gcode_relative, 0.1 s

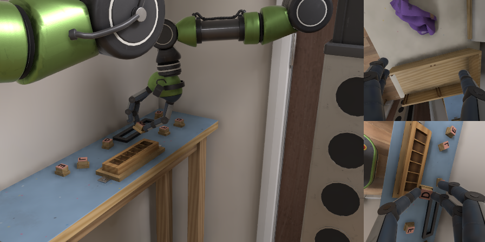R 397 -20 87, 43 28 -86, 81 30 50, 23, tips 0 -15 147, 12 33 147, -12 18 148. L 281 728 219, 4 2 -100, 94 -33 3, 126, tips 0 75 145, 12 -74 147, -12 -74 147. Base. Camera -194 788 484, 47 -80 -37, -86 -51 0

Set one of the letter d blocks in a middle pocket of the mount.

T1 G91 G1 X-1.5 Y15.6 Z-7.9 A-1.2 B1.7 C0.0 S8.1
T2 G91 G1 X0.3 Y0.2 Z-0.2
